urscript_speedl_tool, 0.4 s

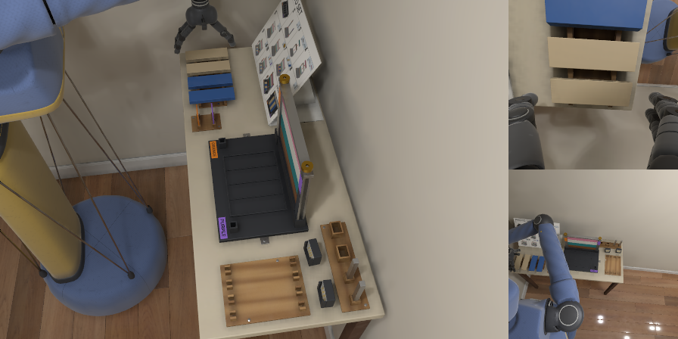R -182 1145 1390, 0 100 -1, -99 0 -13, 152, tips 0 -104 169, 15 103 171, -15 103 171. Base. Camera 2066, 0 81 58, 100 0 0

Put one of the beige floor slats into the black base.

speedl(in_tool([0.002, 0.001, 0.007, -0.01, 0.00, -0.03]), a=5)
rq_move(0)
set_thumb([0.000, 0.000, 0.000])
set_index([0.000, 0.000, 0.000])
set_middle([0.000, 0.000, 0.000])
set_base([0.000, 0.000, 0.000])
